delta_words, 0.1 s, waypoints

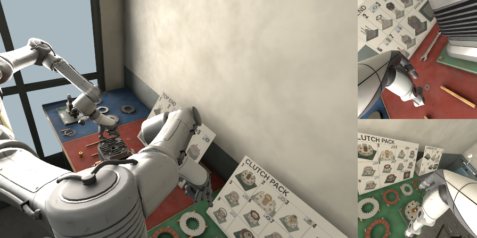R 101 586 453, 0 100 0, 92 0 -40, 74, tips 9 -10 133, 16 112 134, 7 47 81, -11 43 71. L -265 859 976, 2 100 0, -99 2 -11, 12, tips 16 -30 122, 18 -71 124, 7 -47 81, -10 -43 71. Base. Camera 1757, 6 58 82, 99 -11 0

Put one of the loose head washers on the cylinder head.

R right 0 tipaway 0 close 1t500500500i500500500m499500500r500500500 L right 1 down 33 near 1 close 1t500500500i500500500m500500500r500500500 B500499500
